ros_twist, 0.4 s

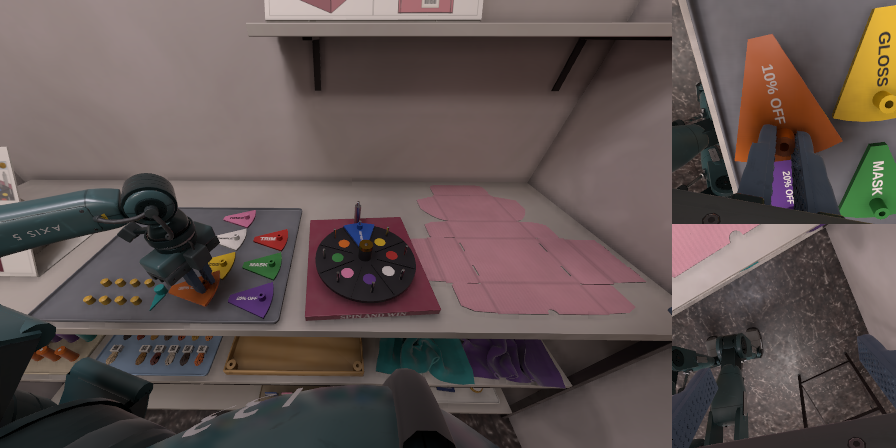R 352 -398 1052, 0 0 -100, 0 -100 0, 110. L 304 363 908, 0 0 -100, 100 -10 0, 14. Base. Head 16 40. Camera 111 23 1301, 74 21 -64, 27 -96 0

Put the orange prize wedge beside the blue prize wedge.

right_twist: {linear: {x: 0.000, y: 0.000, z: 0.000}, angular: {x: 0.00, y: 0.00, z: 0.00}}
right_gripper: {position: 0.110}
left_twist: {linear: {x: 0.133, y: -0.130, z: 0.078}, angular: {x: 0.00, y: 0.00, z: 1.40}}
left_gripper: {position: 0.000}
cmd_vel: {linear: {x: 0.000, y: 0.000}, angular: {z: 0.000}}
head: {pan: 0.00, tilt: 0.00}
